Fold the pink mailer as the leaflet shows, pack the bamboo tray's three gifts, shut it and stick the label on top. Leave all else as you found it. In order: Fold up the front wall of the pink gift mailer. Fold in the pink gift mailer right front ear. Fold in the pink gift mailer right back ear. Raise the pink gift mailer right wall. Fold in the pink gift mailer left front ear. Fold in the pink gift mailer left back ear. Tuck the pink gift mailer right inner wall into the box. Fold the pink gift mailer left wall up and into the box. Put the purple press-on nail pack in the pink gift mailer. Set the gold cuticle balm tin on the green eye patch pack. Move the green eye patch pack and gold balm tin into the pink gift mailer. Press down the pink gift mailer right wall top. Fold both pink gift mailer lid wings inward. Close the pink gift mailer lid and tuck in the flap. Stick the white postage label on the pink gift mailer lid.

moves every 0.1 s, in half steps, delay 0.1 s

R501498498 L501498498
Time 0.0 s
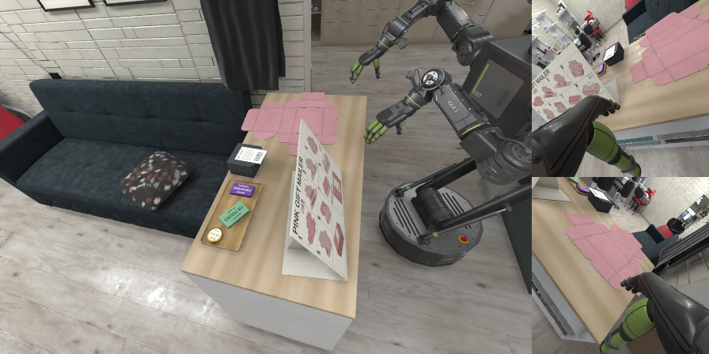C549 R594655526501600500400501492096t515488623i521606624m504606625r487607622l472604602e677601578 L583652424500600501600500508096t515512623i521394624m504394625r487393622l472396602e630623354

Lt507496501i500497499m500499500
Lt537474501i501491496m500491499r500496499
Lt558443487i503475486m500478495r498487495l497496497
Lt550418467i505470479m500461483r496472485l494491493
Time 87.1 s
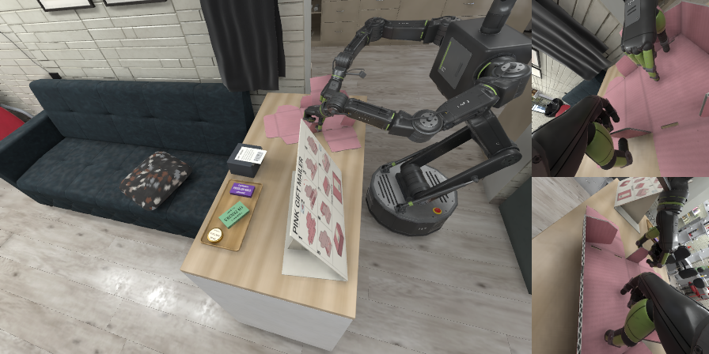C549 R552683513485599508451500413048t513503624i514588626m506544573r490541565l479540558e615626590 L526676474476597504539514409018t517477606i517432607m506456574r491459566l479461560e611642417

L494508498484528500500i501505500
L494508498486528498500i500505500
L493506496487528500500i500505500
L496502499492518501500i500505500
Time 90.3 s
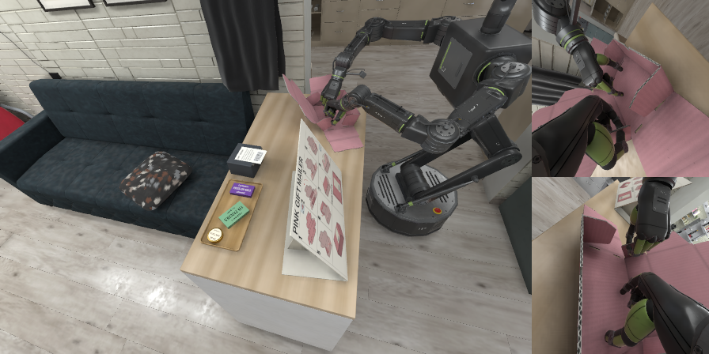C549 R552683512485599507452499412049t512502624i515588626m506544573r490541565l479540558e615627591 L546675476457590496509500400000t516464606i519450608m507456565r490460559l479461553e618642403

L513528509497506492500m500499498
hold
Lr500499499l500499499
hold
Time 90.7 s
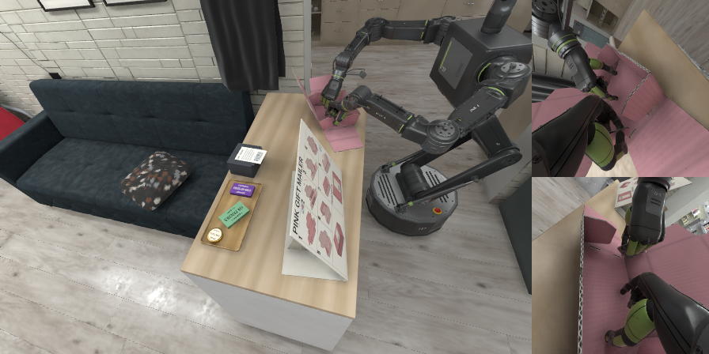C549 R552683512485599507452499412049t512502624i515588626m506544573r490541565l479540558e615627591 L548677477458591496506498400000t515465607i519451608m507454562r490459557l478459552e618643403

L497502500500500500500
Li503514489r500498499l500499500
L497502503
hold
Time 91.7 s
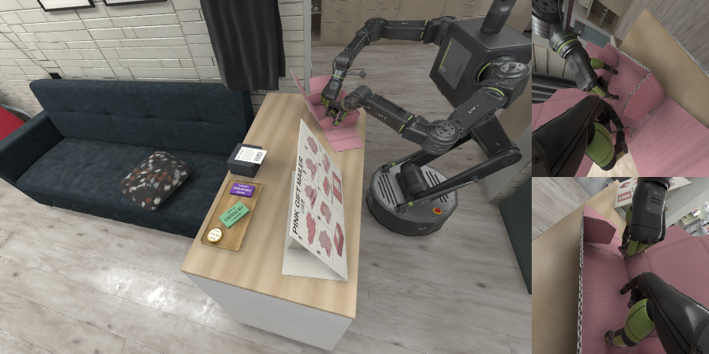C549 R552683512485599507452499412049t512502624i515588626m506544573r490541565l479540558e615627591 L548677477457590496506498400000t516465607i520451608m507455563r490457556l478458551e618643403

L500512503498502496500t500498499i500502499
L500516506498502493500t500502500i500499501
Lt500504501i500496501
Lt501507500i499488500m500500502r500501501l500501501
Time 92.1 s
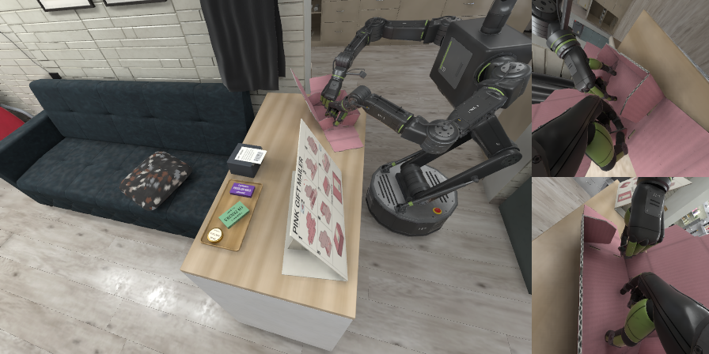C549 R552683512485599507452499412049t512502624i515588626m506544573r490541565l479540558e615627591 L549678478460591496505497400000t515466607i519450608m507455562r490456555l478458551e618643404

L496506499t500518499i498480499m500501506r500504504l500500503
Lt499521501i497480499r500502505l500501504
Lt500509499i498485499m500500506r500500506l501502506
Lm500500505r500500505
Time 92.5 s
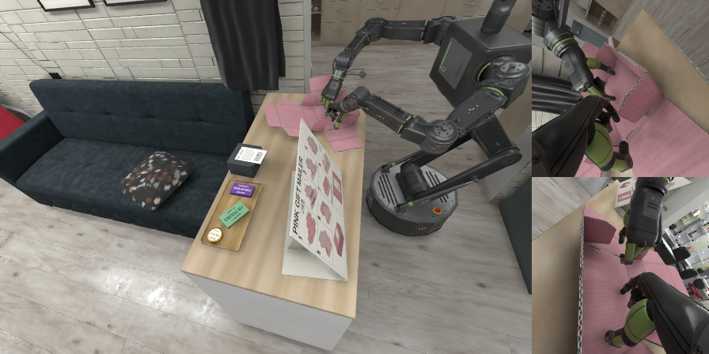C549 R552683512485599507452499412049t512502624i515588626m506544573r490541565l479540558e615627591 L548679478460592495505497400028t515485608i517429608m507456568r490459560l478459554e618643404

Lt501497499m500501505r500501505l501500502
Ll500500502
hold
L497498500r500500501
Ll501501501
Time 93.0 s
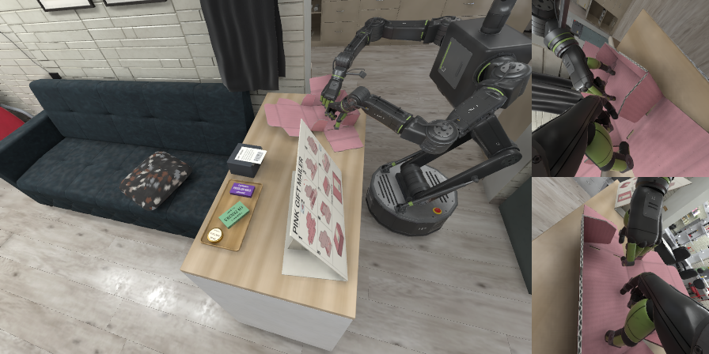C549 R552683512485599507452499412049t512502624i515588626m506544573r490541565l479540558e615627591 L548679478460592495505497400028t516483606i516424607m507457574r490460565l478460559e618643404

L497498500
hold
L499494502
L499484502
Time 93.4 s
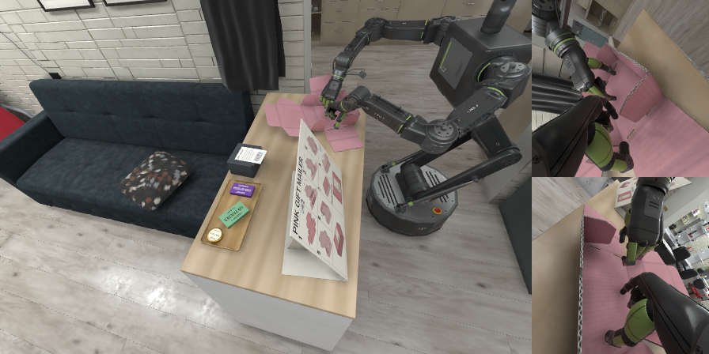C549 R552683512485599507452499412049t512502624i515588626m506544573r490541565l479540558e615627591 L548678478460592495505497400028t516483606i516424607m507457574r490460566l479461560e618643404

L497472500
L497458500
L497448500
L499446502
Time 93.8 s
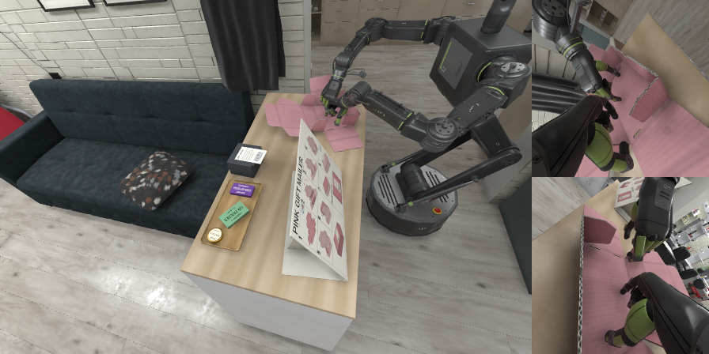C549 R552683512485599507452499412049t512502624i515588626m506544573r490541565l479540558e615627591 L548672478460591495505497400028t516483606i516424607m507457574r490460566l479461560e617641404

L497454500
L497476500
hold
hold
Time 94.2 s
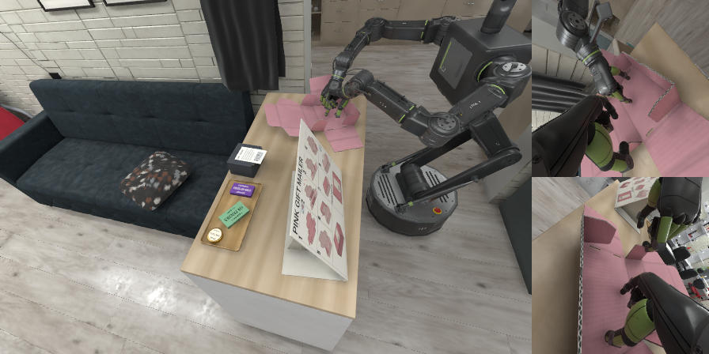C549 R552683512485599507452499412049t512502624i515588626m506544573r490541565l479540558e615627591 L548663478460592496505497400028t516483606i516424607m507457574r490460566l479461560e616636405

hold
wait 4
L466502494502494494500
L434502485504490490500
L424502481505488488500
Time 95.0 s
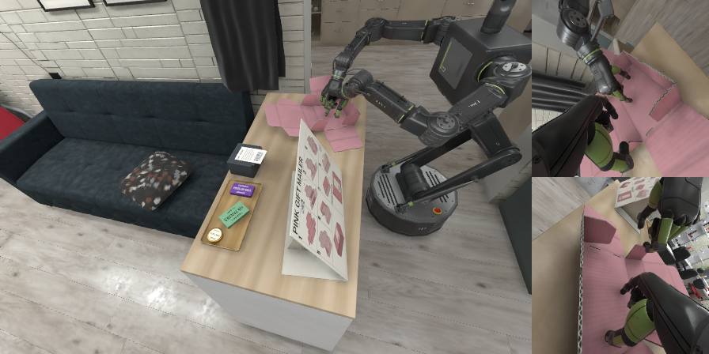C549 R552683512485599507452499412049t512502624i515588626m506544573r490541565l479540558e615627591 L544663476463593496508498400028t516483607i516424607m507457574r490460566l479461560e614636409

L426504481505488488500
L444514486504490490500
L464526493502494494500
L483538496
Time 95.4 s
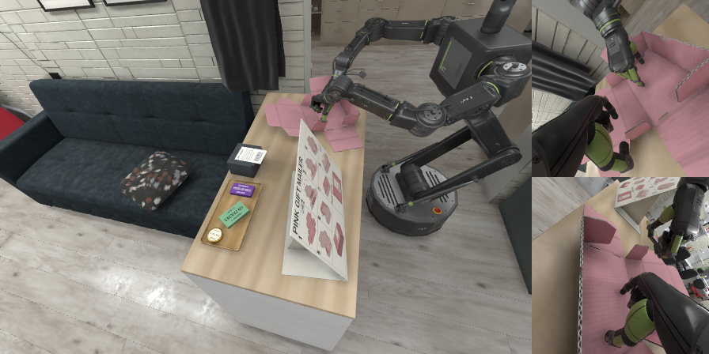C549 R552683512485599507452499412049t512502624i515588626m506544573r490541565l479540558e615626591 L532665473470595496515501401028t516483607i516424607m507457574r490460566l479461560e610635417

L494542498500498500500e503514497
L497528500
hold
L499502502
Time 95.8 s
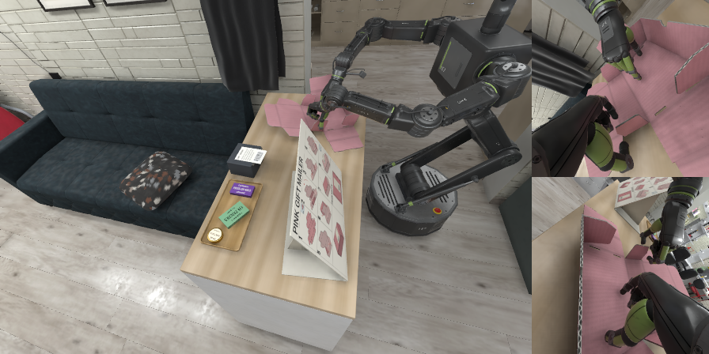C549 R552683512485599507452499412049t512502624i515588626m506544573r490541565l479540558e615627591 L530672472471596496517501401028t516483607i516424607m507457574r490460566l479461560e610637418

hold
L498502499t500495500i500505501
L498510499
L497518500i500505500
L499514502t501498500i501505500
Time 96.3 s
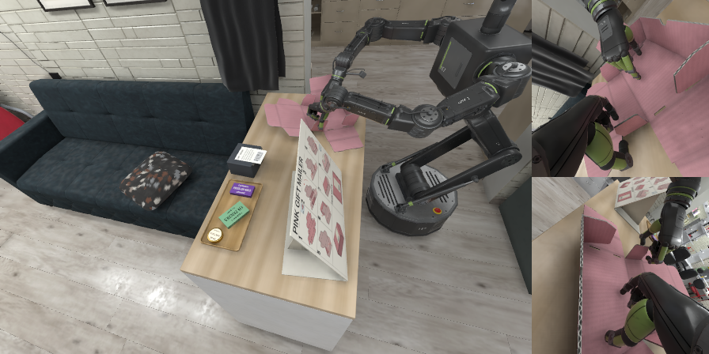C549 R552683512485599507452499412049t512502624i515588626m506544573r490541565l479540558e615627591 L530673472471596496517501401023t516479607i517428608m507457574r490460566l479461560e610638418

Lt501498500i501505500
Li501505500
Lt500497500i500505500
Lt500496500i500505500
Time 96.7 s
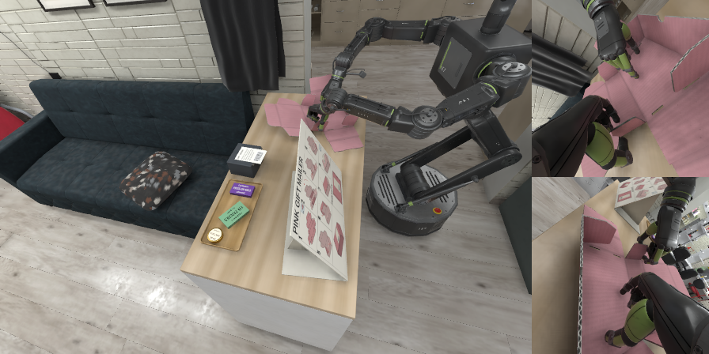C549 R552683512485599507452499412049t512502624i515588626m506544573r490541565l479540558e615627591 L530675472471596496517501401016t517476607i518434608m507457574r490460566l479461560e610639418

Lt500496500i500505500
L497500500t501496500i501505500
Lt501496500i501505500
Lt500496500i500505500
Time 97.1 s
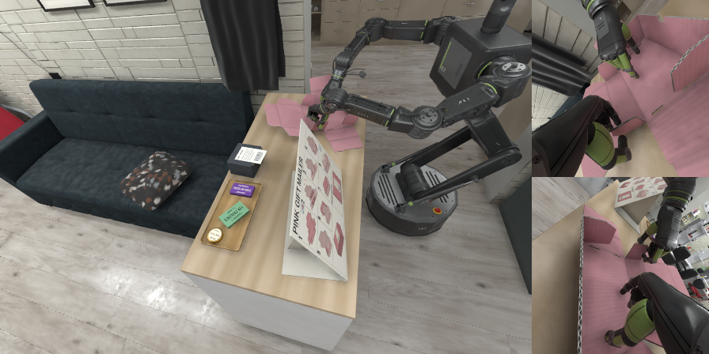C549 R552683512485599507452499412049t512502624i515588626m506544573r490541565l479540558e615627591 L530675472471596496517501401009t517472607i518439608m507457574r490460566l479461560e610639418

Lt500496500i501505500
Lt500496500i501505500
Lt500496500i501505500
Lt500496500
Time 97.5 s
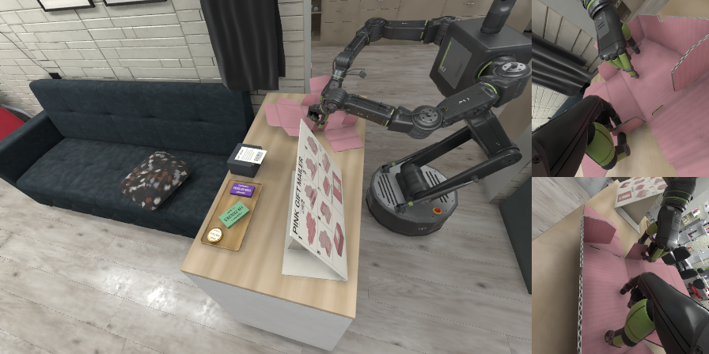C549 R552683512485599507452499412049t512502624i515588626m506544573r490541565l479540558e615627591 L530675472471596496517501401000t518467607i519446608m507457574r490460566l479461560e610638418

Lt500496500
Lt500500499i500501499
Lt501495496i501507496m500500499r500500499l500500499
Lt501489492i502512491m500500497r500500497l500500497
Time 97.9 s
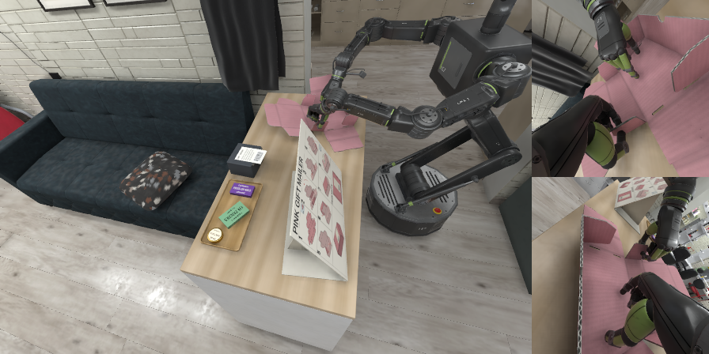C549 R552683512485599507452499412049t512502624i515588626m506544573r490541565l479540558e615627591 L530675472471596496517501401000t517464607i519448609m507457574r490460566l479461560e610638418

Lt502485491i503515489l501500497
Lm500500497r500500497
Lt502485491i503515489m500500497r500500497l501499497
Lm500500497
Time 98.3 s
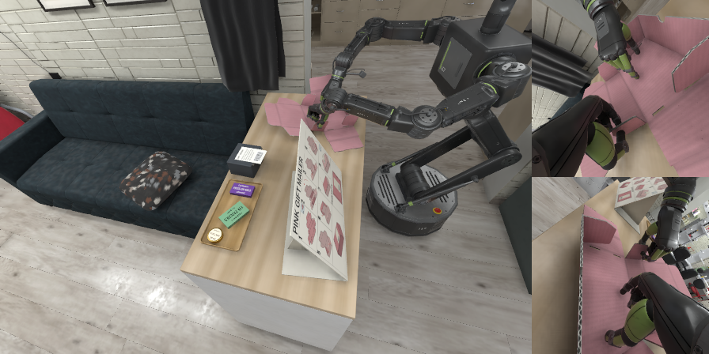C549 R552683512485599507452499412049t512502624i515588626m506544573r490541565l479540558e615626591 L530675473471596496516501401000t518464606i520449608m507457571r490460563l479461557e610639418

L500500497m500500497r500500497l500500498
L514494499499502504500m500500497r500500497l500500498
L528488501498502509500
L536490502496502510500t501486492m500500497r499499498l500499498
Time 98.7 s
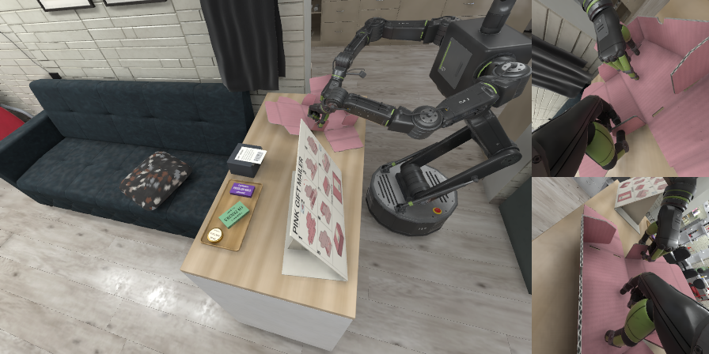C549 R552683512485599507452499412049t513502624i515588626m506544573r490541565l479540558e615626591 L532674473469595497515501401000t518463606i519449608m507456566r491460559l479460553e612639414

L539494504496504510500
L540502503496502510500
L541506501496500510500i504516489m500499498r500499499l500499499
L541512501499500507500
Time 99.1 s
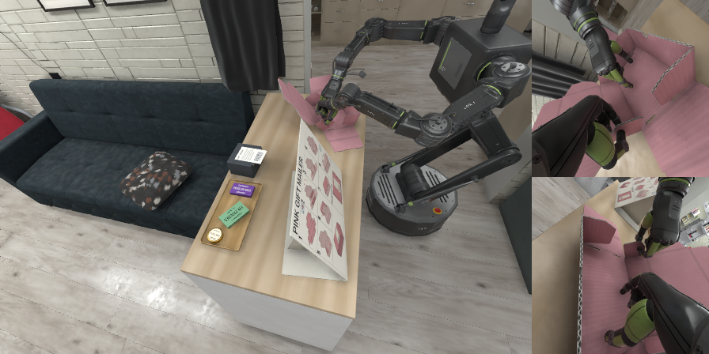C549 R552683512485599507452499412049t513502624i515588626m506544573r490541565l479540558e615626591 L538672475461592495513501401000t518463606i519449608m507456564r490459558l479460552e615640408

L540518503499500504500
L533522505497502500500r500499499l500499499
L528526508495506496500e507504492
L522526508497508495500e503502497
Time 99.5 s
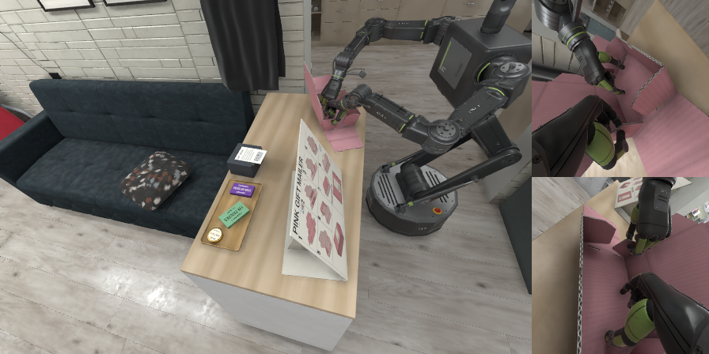C549 R552683512485599507452499412049t512502624i515588626m506544573r490541565l479540558e615626591 L546675476457590495512500401000t518463606i519449608m507455563r490458556l478458551e619643402

L518524507497506495500
L513522506498504493500
hold
hold
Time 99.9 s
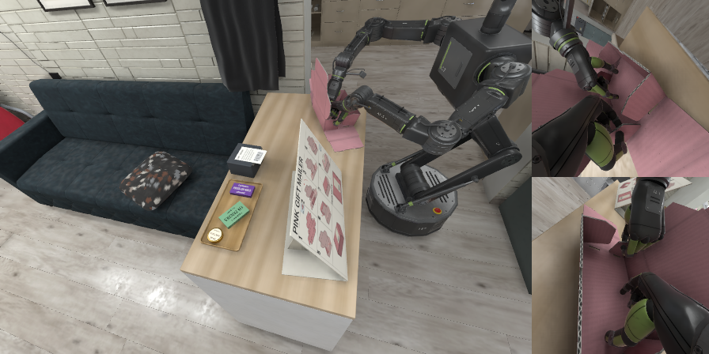C549 R552683512485599507452499412049t512502624i515588626m506544573r490541565l479540558e615626591 L548677477458591495509499400000t515464606i519450608m507455562r490458556l478458551e619643402

R502516510
R502492510
R502466513l500500501
R504440517t501499500m500500501r500500501
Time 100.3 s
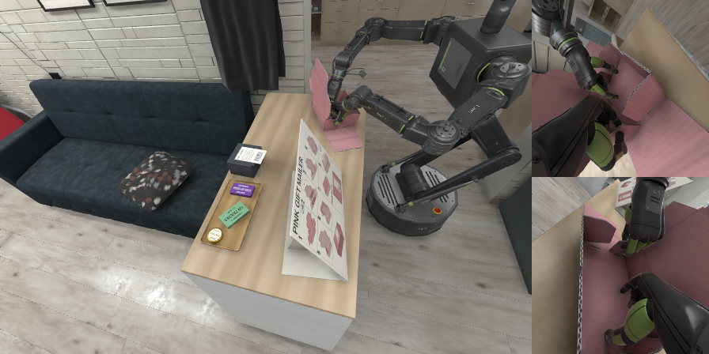C549 R552682514487599509452501412049t514503624i515590626m506544573r490541565l479540558e615625591 L548677477459591495508499400000t515464606i519450607m507455562r490458556l478458551e619643402

R509426521l500499501
R509422526 Lt505484492i503514489r500499500
R508424528e514464517
R506430526e514464515
